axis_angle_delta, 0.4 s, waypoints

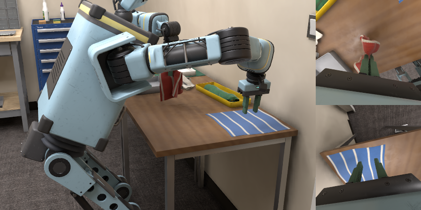R 565 -195 882, 0 14 -99, -100 0 0, 35. L 397 248 935, 0 0 -100, -65 -76 0, 3. Base. Camera -175 -1351 1381, 28 90 -34, 95 -31 -1

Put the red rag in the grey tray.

right position: 0.0 0.0 0.0
left position: -2.2 5.7 -1.4; rotation: -0.01 -0.01 1.00 27.5; gripper: 0.1
base: 0.0 0.0 0.0
